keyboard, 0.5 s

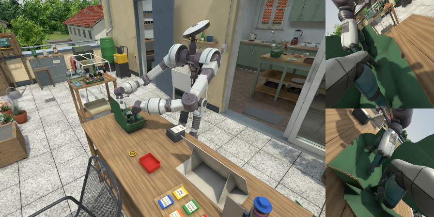R -431 885 1430, -22 96 -14, 40 -4 -92, 0, tips 24 46 133, 28 64 135, 9 55 79. L -314 917 1360, -6 100 -5, 76 1 -66, 88, tips 21 17 150, 21 -128 153, 8 -54 93. Base. Camera 934, -1 49 87, 100 2 0

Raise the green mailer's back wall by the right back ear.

R> a5 r4 s3 L> x3 thumb 1 -1 0
